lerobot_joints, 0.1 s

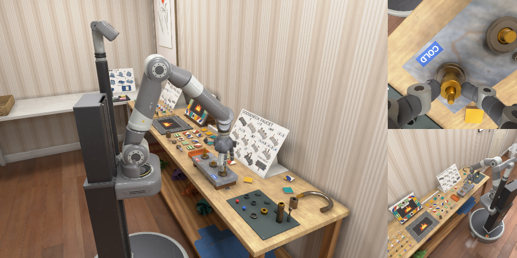R joints -3 13 4 122 -13 51 -68, 491 59 110, 2 2 -100, 47 88 2, 24, tips 0 -27 175, 30 97 176, 0 20 177, -30 95 176. Torso joints 622. Base. Camera 159 -1099 822, 14 91 -39, 99 -16 -1
{"j1.pos": -3.3, "j2.pos": 12.7, "j3.pos": 4.3, "j4.pos": 122.4, "j5.pos": -13.5, "j6.pos": 50.9, "j7.pos": -68.0, "grip.pos": 16, "thumb_x.pos": 0.0, "thumb_y.pos": -26.8, "thumb_z.pos": 175.4, "index_x.pos": 30.3, "index_y.pos": 97.1, "index_z.pos": 175.8, "middle_x.pos": 0.0, "middle_y.pos": 20.4, "middle_z.pos": 177.3, "ring_x.pos": -30.3, "ring_y.pos": 95.0, "ring_z.pos": 176.0, "t1.pos": 622.3, "forward.pos": 0.0, "left.pos": 0.0, "turn_left.pos": 0.0}

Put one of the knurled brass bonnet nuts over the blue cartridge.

{"j1.pos": -6.9, "j2.pos": 12.8, "j3.pos": 0.7, "j4.pos": 122.4, "j5.pos": -13.1, "j6.pos": 50.5, "j7.pos": -44.0, "grip.pos": 6, "thumb_x.pos": 0.0, "thumb_y.pos": -18.1, "thumb_z.pos": 172.9, "index_x.pos": 30.3, "index_y.pos": 97.4, "index_z.pos": 175.6, "middle_x.pos": 0.0, "middle_y.pos": 7.3, "middle_z.pos": 172.6, "ring_x.pos": -30.3, "ring_y.pos": 95.3, "ring_z.pos": 175.8, "t1.pos": 622.1, "forward.pos": 0.0, "left.pos": 0.0, "turn_left.pos": 0.0}
